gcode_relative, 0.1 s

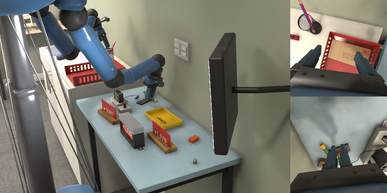R 548 -50 60, -9 29 -95, -100 0 9, 13. L 586 509 260, 39 17 -90, -9 -97 -22, 94. Base. Camera -508 -1575 824, 51 77 -38, 82 -57 -5

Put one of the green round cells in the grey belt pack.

T1 G91 G1 X-3.3 Y2.7 Z3.5 A1.2 B1.9 C-3.3 S0.0
